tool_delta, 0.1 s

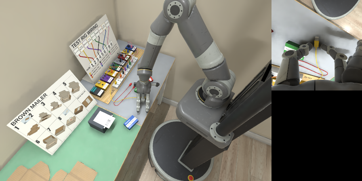R 53 953 624, 0 100 0, -4 0 -100, 27, tips 0 -26 176, 30 125 156, 0 24 178, -30 125 157. Base. Camera 1777, 0 82 58, 100 0 0

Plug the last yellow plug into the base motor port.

R500499503500501502497t500502500i500499501m500498500r500499501 B500500500
